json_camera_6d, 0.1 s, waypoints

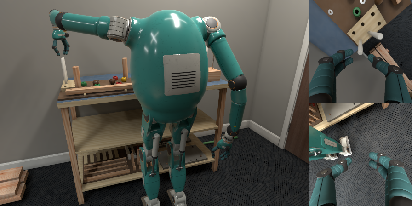R 407 343 1357, -20 79 58, 98 16 13, 39, tips 0 -29 145, 12 28 147, -12 28 147. L -627 -339 1428, 1 93 37, -46 33 -82, 34, tips 0 26 145, 12 -25 147, -12 -25 146. Base. Camera 1237, -1 -93 -37
{"right": {"position": [0.407, 0.343, 1.357], "rotation": [-0.008, -0.592, 0.806, 0.979, 0.160, 0.127], "gripper": 0.039, "thumb": [0.000, -0.029, 0.145], "index": [0.012, 0.028, 0.147], "middle": [-0.012, 0.028, 0.147]}, "left": {"position": [-0.627, -0.339, 1.428], "rotation": [0.886, 0.162, -0.435, -0.464, 0.333, -0.821], "gripper": 0.034, "thumb": [0.000, 0.026, 0.145], "index": [0.012, -0.025, 0.147], "middle": [-0.012, -0.025, 0.146]}, "base": [0.000, 0.000, 0.000]}

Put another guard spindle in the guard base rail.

{"right": {"position": [0.406, 0.343, 1.357], "rotation": [-0.007, -0.594, 0.804, 0.979, 0.161, 0.127], "gripper": 0.039, "thumb": [0.000, -0.029, 0.145], "index": [0.012, 0.028, 0.146], "middle": [-0.012, 0.028, 0.146]}, "left": {"position": [-0.625, -0.318, 1.435], "rotation": [0.883, 0.165, -0.439, -0.468, 0.333, -0.818], "gripper": 0.035, "thumb": [0.000, 0.026, 0.145], "index": [0.012, -0.026, 0.147], "middle": [-0.012, -0.025, 0.146]}, "base": [0.000, 0.000, 0.000]}
